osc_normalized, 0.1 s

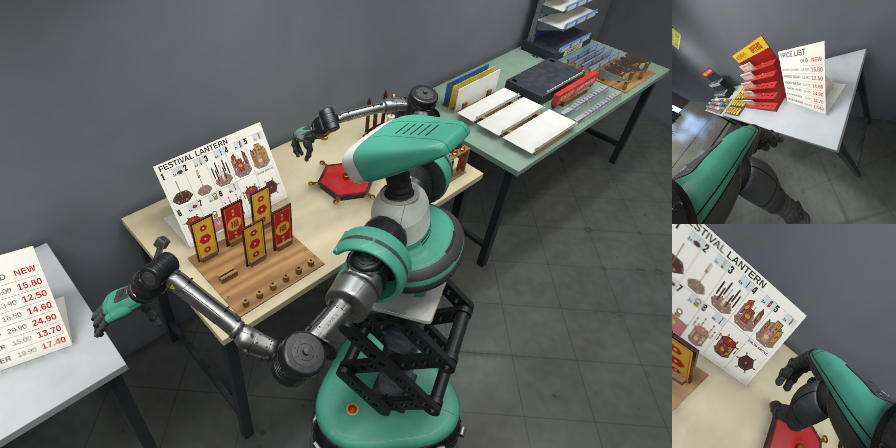R 477 -291 234, 4 -2 -100, 92 -40 4, 20, tips 16 29 124, 24 64 125, 7 64 125, -10 40 66, -21 39 60. L 494 553 330, 1 0 -100, -89 -45 -1, 96, tips 15 12 123, 21 -106 124, 4 -106 125, -13 -107 122, -28 -104 102. Base. Camera -183 1017 1323, 27 -67 -69, -92 -40 3

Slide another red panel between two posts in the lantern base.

[0.063, 0.130, 0.002, 0.000, 0.000, 0.000, 0.57, 0.000, 0.000, 0.000, 0.000, 0.000, 0.000, 0.000, 0.000, 0.000, 0.000, 0.000, 0.000, 0.000, 0.000, 0.000, 0.000, 0.000, 0.000, 0.000, 0.000, 0.000, -1.00, 0.000, 0.000, 0.000, 0.000, 0.000, 0.000, 0.000, 0.000, 0.000, 0.000, 0.000, 0.000, 0.000, 0.000, 0.000, 0.000, 0.000, 0.000]
